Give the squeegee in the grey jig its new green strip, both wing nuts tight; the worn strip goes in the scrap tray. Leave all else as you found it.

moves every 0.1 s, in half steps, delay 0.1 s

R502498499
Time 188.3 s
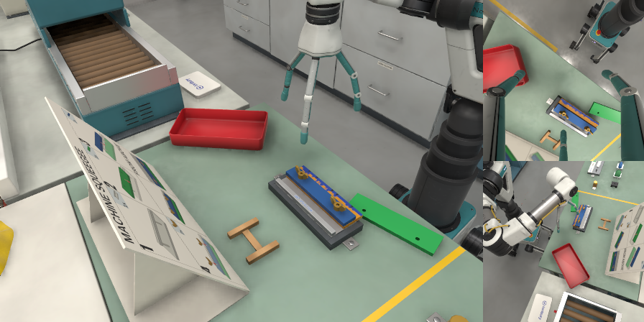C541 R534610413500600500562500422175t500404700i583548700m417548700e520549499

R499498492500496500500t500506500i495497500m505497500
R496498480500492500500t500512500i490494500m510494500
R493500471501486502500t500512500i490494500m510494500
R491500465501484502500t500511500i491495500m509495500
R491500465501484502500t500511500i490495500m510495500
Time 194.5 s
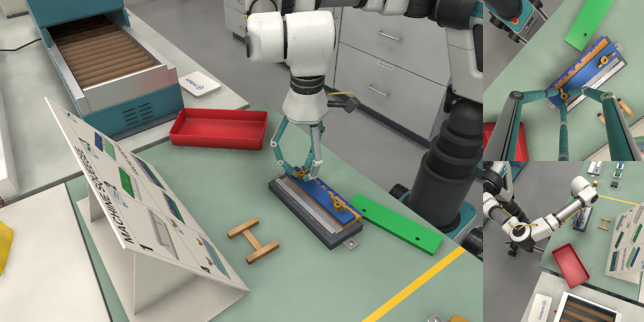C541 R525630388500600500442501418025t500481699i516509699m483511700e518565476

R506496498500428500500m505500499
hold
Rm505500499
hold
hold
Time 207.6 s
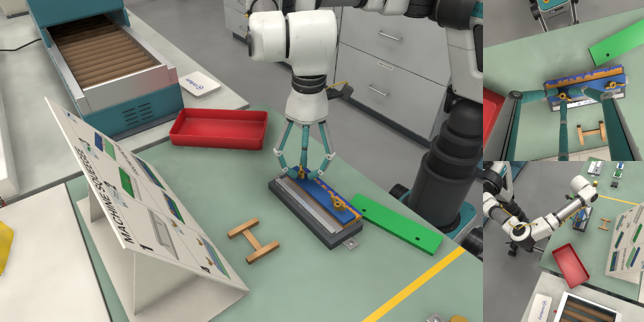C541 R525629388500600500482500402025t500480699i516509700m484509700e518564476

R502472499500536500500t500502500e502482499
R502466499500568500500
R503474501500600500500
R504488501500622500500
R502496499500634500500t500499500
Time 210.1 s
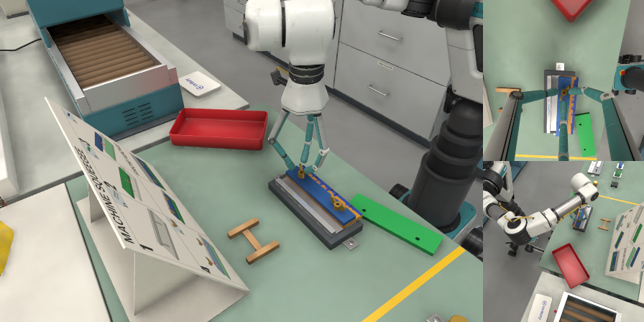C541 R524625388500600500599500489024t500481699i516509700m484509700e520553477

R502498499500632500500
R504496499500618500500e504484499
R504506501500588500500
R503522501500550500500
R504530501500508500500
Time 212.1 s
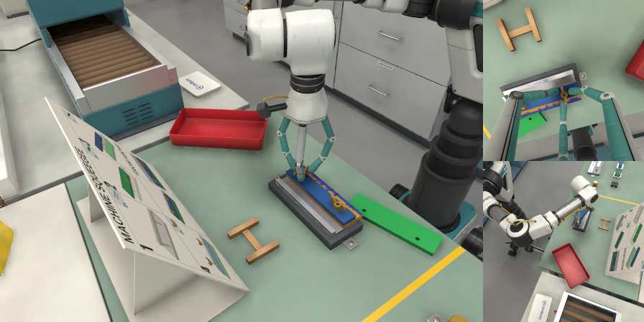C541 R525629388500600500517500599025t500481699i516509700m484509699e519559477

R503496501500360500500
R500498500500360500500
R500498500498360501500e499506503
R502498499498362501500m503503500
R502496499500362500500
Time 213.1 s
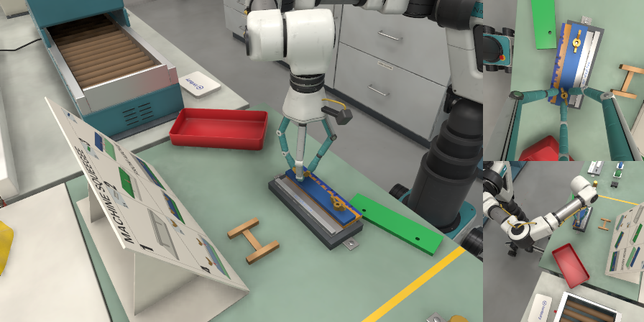C541 R525629388500600500411500455025t500481699i516509700m483510700e518563477

R503498497500368500500
R505498496500382500500m504502500
R506498498500412500500
R506498498500450500500m504501500
hold
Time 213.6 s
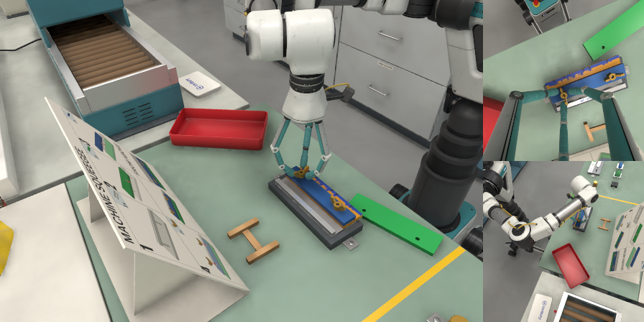C541 R525629388500600500476500403025t500481699i516509700m484510700e518564476

R504498499500494500500m504501499
hold
hold
Rm504500499
R506488498500512500500
R506472498500534500500
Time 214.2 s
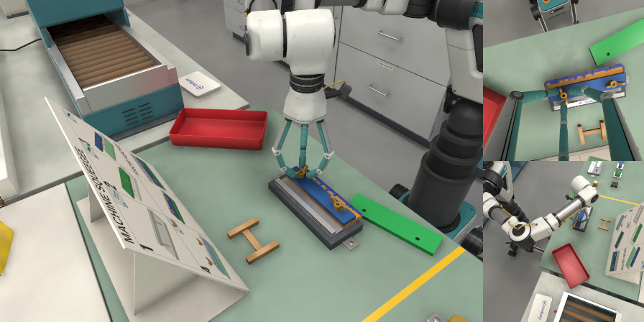C541 R525629388500600500481500402025t500481699i516509700m484510700e518564476

R504466499500568500500m503500499e503478501
R504474499501604502500
R502488499501630502500m499500500
R503496501500642500500m498499500
R503498501500646500500m497499500
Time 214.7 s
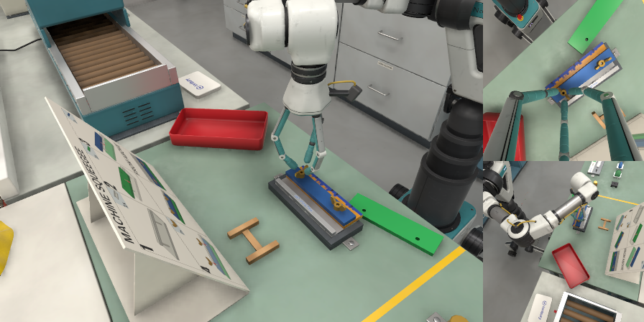C541 R525625388500600501432500426023t500481699i516509700m487510699e519560476

R503496501500646500500e501492502
R504498499500646500500
R504496499498646501500
R504498499500646500500
R504498499500646500500
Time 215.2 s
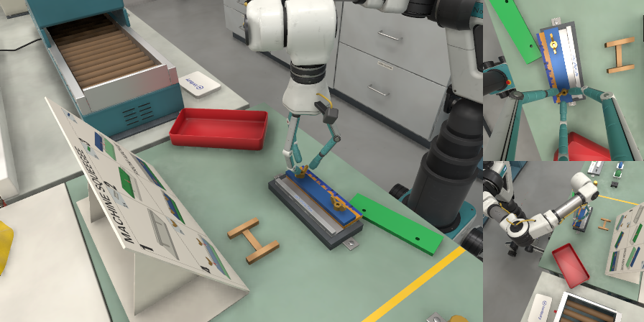C541 R525625388501600500407501537024t500481699i516509700m484509699e519558476

R504498499500646500500e501490504
R504498499501646502500
R503496501501648502500
R504498499500648500500
R504498499500646500500e502490499
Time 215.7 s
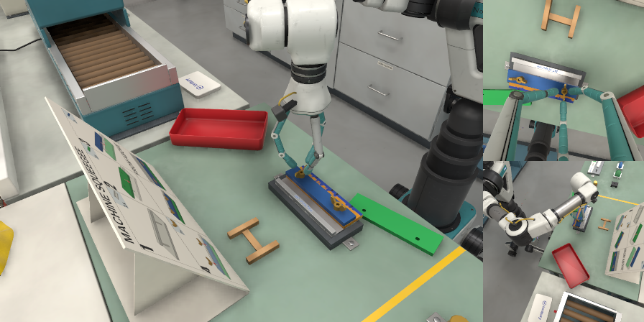C541 R525625388500600500481500598024t500481699i516509700m484509699e519556476

R502498499500646500500
R504496499500646500500
R504498499500646500500
R504498499500646500500e503488501
R504498499500646500500
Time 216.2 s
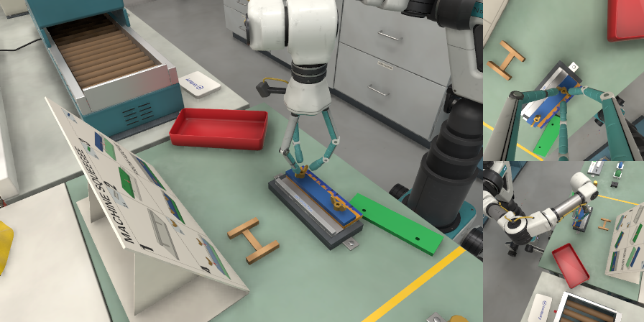C541 R525625387500600500586500552024t500481699i516509700m484509699e520553477

R504496499500646500500
R504498501500646500500
R502498499500638500500
R502498499500622500500e504484499
R502506499500590500500
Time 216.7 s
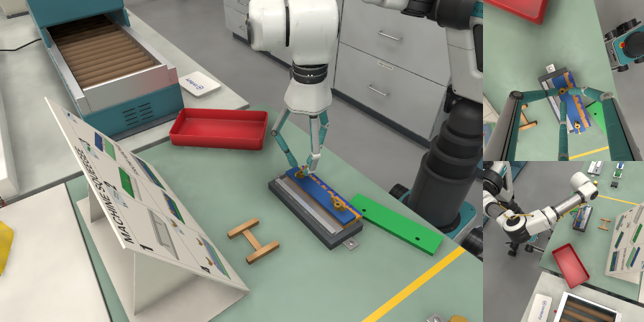C541 R525625387500600500586500449024t500481699i516509700m484509699e520550476

R503522501500552500500
R503528501500508500500
R499520504500470500500
R499508504500434500500
R501500504500402500500
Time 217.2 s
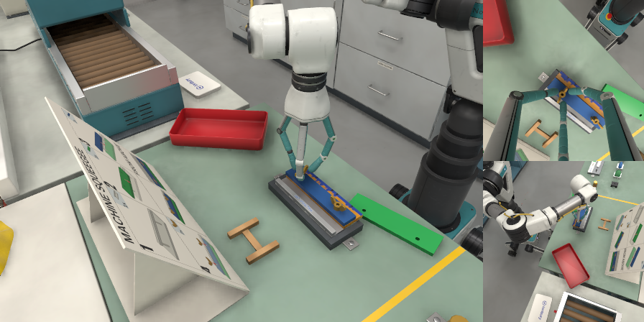C541 R525629388500600500572500430024t500481699i516509700m484509699e520551476

R503498501500378500500
R502498499501368502500
R502498499501364502500i501497500
R502496499501364502500i501496500e498510501
R500498500500364500500
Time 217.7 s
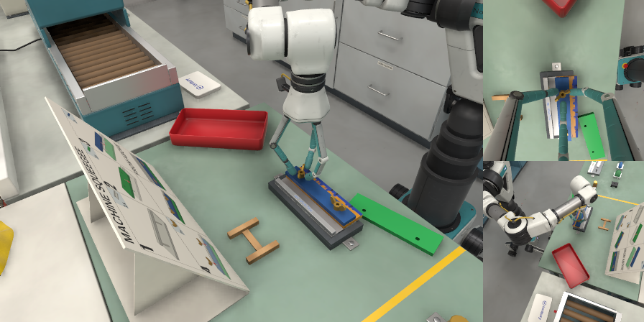C541 R525629388500600500598500520025t500481699i516512700m484509699e519555477

R502498499500364500500i501495499
R502498499500364500500
R502498499500364500500i501495499
R502498499500364500500i500494499e499506503
R502498499500364500500
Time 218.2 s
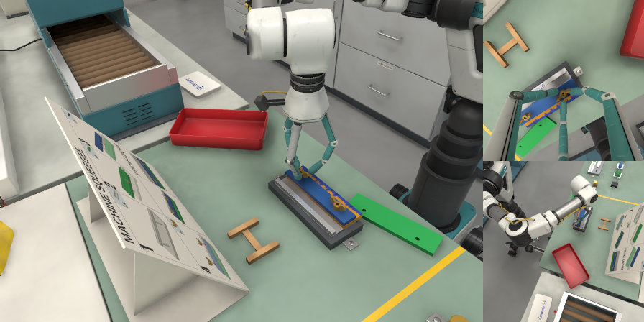C541 R525629388501600500534500594026t500481699i517511700m484509699e519557477

R503496497498364501500
R503498497500364500500
R504498499500364500500i498495499
R504496499500364500500i498495500
R506496498500364500500
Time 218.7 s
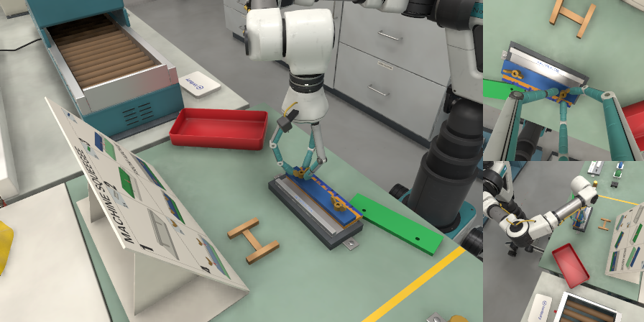C541 R525629388500600500437500578025t500481699i517509699m484509699e518559477

R504498499500364500500e499508503
R504498499500364500500i497495499
R504498501500364500500
R506498500500364500500
R506498500500364500500
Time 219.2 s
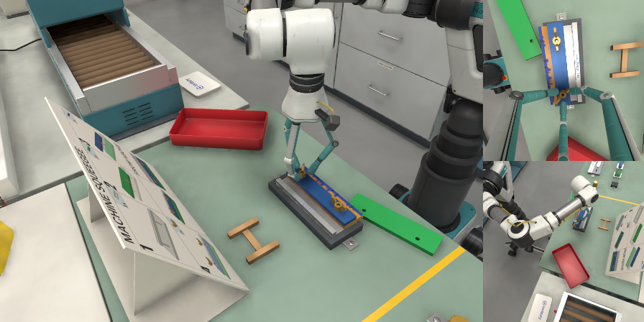C541 R525629388500600500401500487025t500481699i517509700m484509699e518561476

R504498501500370500500e499506503
R504498501500384500500
R503498501500412500500
R503498501500450500500i499501499
hold
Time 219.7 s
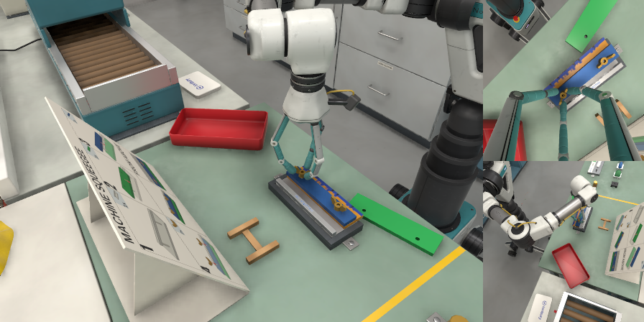C541 R525629388500600500445500417023t500481699i515506699m484509699e518562476

Ri500502500
Ri501502500
Ri501502500
Ri501501500
Rt500502500i499500500m501500500
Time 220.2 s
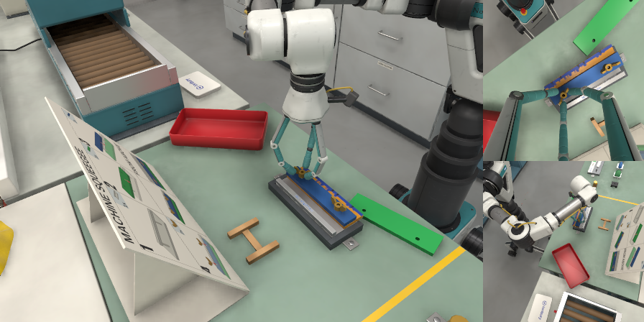C541 R525629388500600500449500414024t500481699i516509699m484509699e518562477

R502500499500492500500t500505500i497498500m503498500
R504504499500486500500
R504504499t500505500i497498500m503498500
R504502499501492502500i497498500m504498500
Rt500499500
Rt500502500i499499500m501499500
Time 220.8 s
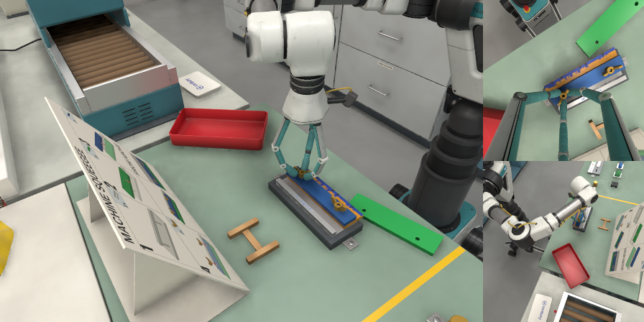C541 R525630388500600500455500411014t500487700i512507699m488507699e518562476

Rt500507498i495496498m504497498
Rt500511496i490493496m509494496
R503490501500502500500t500512495i488492495m511492495
R503482501500504500500i489491495
R501476504500516500500t500511497
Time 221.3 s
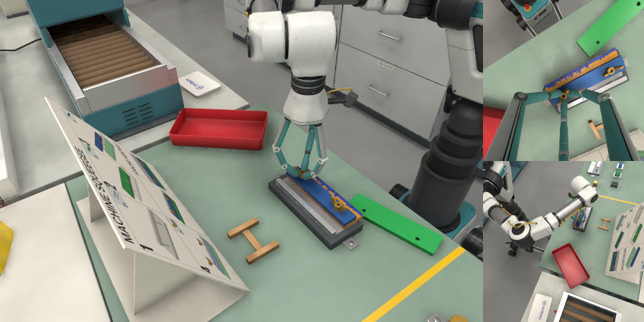C541 R525629388500600500454500411010t500489699i510507699m490507698e518562476

R499476509500532500500t500510497
R494480521500564500500
R489486531500594500500
R488490540500618500500e496492541
R486494540500628500500e497494543
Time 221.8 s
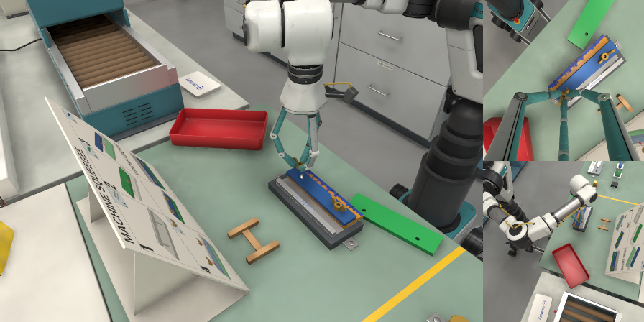C541 R524626391500600500428500431010t500489699i510507698m490507698e518561479

R486496542500632500500e498494545
R484498543500634500500e498498547
R484498543500634500500t500511496i490490495m509491496e499498542
R484498541500634500500e500500544
R486504540500632500500e500500540
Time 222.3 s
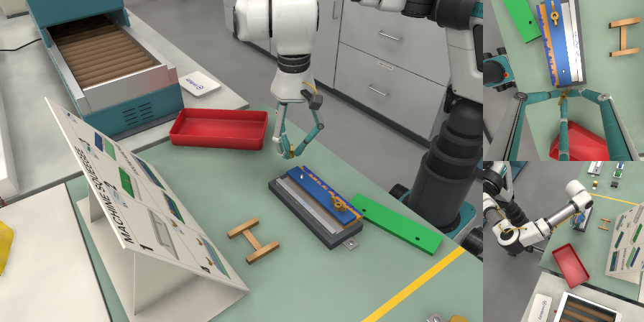C541 R520625400500600500403500522010t500489699i510507698m490506698e517559489

R486510542500632500500
R486526542500630500500
R488544540500622500500i491489495
R490560528502590499500
R496562514502552499500
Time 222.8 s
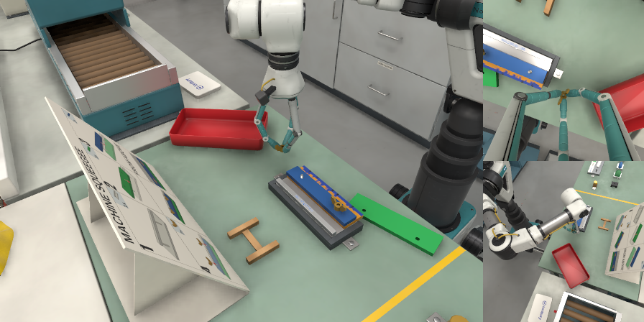C541 R516631410500600500472501596010t500488699i510506698m491505698e518561500

R501552504500522500500
R503538501t500508498i494493497m504495498
R503522501t500503499i498497499m502498499
Rt500499500i501500500m499500500
R504502499i501501500m499501500
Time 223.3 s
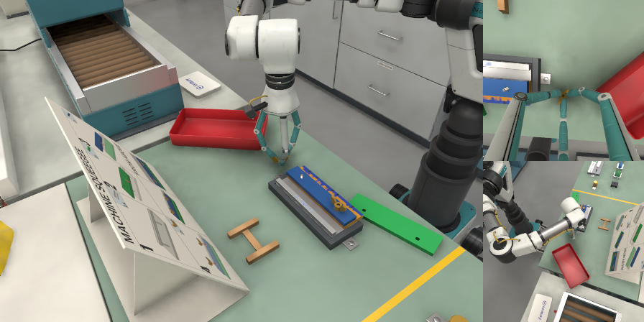C541 R515641411501600500488500599011t500488699i510506698m490506698e517565500

Rt500499500i502501500m499501500
Rt500498500i502501500m498501500
Rt500497500i503501500m497501500
hold
R502496499t500498500m498501501
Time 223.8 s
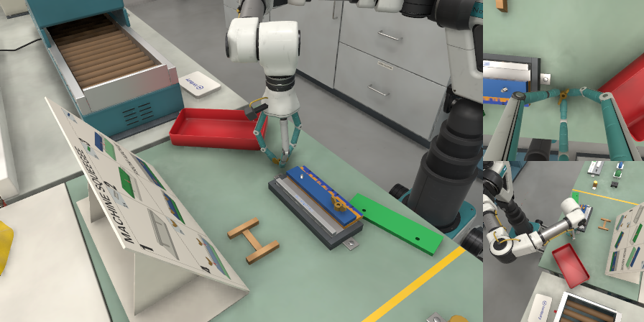C541 R515641411501600500488500599019t500484699i514508699m487508698e517565500

R502484499i501501501m498501501e501490504
R502468499t500499500i501501501m498501501
R504450499501504502500t500499500i501500501
R508438493500510500500i501500500m499501500
R519424469500542500500
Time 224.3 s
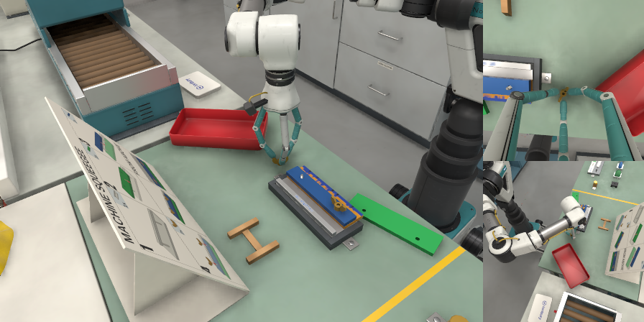C541 R515636411500600500489500599023t500482700i516509700m485509700e518562500

R534418441500578500500
R548434413500612500500e505458417
R556458400502632499500e508464401
R559480395500642500500e513468395
R559492395500644500500
